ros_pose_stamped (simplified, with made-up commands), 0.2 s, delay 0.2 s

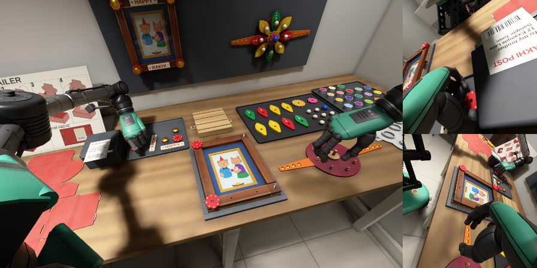R 545 -86 122, 0 0 -100, -40 91 0, 35, tips 15 22 124, 24 72 125, 7 72 125, -10 40 66, -21 39 60. L 403 525 10, 0 0 -100, 53 85 0, 27, tips 16 -18 107, 16 -76 108, 6 -44 74, -10 -40 66, -21 -39 59. Base. Head 30 35. Camera 140 44 483, 62 41 -67, 49 -87 -7
right_pose: {position: {x: 0.5454, y: -0.0856, z: 0.1216}, orientation: {x: 0.206, y: -0.979, z: 0.000, w: 0.001}}
right_gripper: {position: 0.0354}
right_thumb: {thumb_x: 0.0151, thumb_y: 0.0216, thumb_z: 0.1240}
right_index: {index_x: 0.0239, index_y: 0.0724, index_z: 0.1253}
right_middle: {middle_x: 0.0065, middle_y: 0.0717, middle_z: 0.1253}
right_ring: {ring_x: -0.0097, ring_y: 0.0398, ring_z: 0.0658}
right_little: {little_x: -0.0207, little_y: 0.0392, little_z: 0.0596}
left_pose: {position: {x: 0.4027, y: 0.5248, z: 0.0097}, orientation: {x: 0.275, y: 0.961, z: 0.000, w: 0.001}}
left_gripper: {position: 0.0268}
left_thumb: {thumb_x: 0.0157, thumb_y: -0.0181, thumb_z: 0.1068}
left_index: {index_x: 0.0161, index_y: -0.0759, index_z: 0.1077}
left_middle: {middle_x: 0.0062, middle_y: -0.0438, middle_z: 0.0744}
left_ring: {ring_x: -0.0100, ring_y: -0.0405, ring_z: 0.0657}
left_little: {little_x: -0.0214, little_y: -0.0393, little_z: 0.0594}
base: {forward: 0.0000, left: 0.0000, turn_left: 0.000}
head: {pan: 0.522, tilt: 0.609}

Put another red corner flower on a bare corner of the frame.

right_pose: {position: {x: 0.5455, y: -0.0859, z: 0.1216}, orientation: {x: 0.206, y: -0.979, z: 0.000, w: 0.001}}
right_thumb: {thumb_x: 0.0152, thumb_y: 0.0211, thumb_z: 0.1245}
right_index: {index_x: 0.0238, index_y: 0.0721, index_z: 0.1250}
right_middle: {middle_x: 0.0064, middle_y: 0.0711, middle_z: 0.1249}
right_ring: {ring_x: -0.0098, ring_y: 0.0398, ring_z: 0.0663}
right_little: {little_x: -0.0212, little_y: 0.0387, little_z: 0.0599}
left_pose: {position: {x: 0.4032, y: 0.5248, z: 0.0002}, orientation: {x: 0.275, y: 0.962, z: 0.001, w: 0.002}}
left_gripper: {position: 0.0264}
left_thumb: {thumb_x: 0.0158, thumb_y: -0.0184, thumb_z: 0.1067}
left_index: {index_x: 0.0161, index_y: -0.0752, index_z: 0.1077}
left_middle: {middle_x: 0.0062, middle_y: -0.0433, middle_z: 0.0746}
left_ring: {ring_x: -0.0100, ring_y: -0.0400, ring_z: 0.0666}
left_little: {little_x: -0.0215, little_y: -0.0386, little_z: 0.0599}
base: {forward: 0.0002, left: -0.0001, turn_left: 0.000}
head: {pan: 0.522, tilt: 0.608}
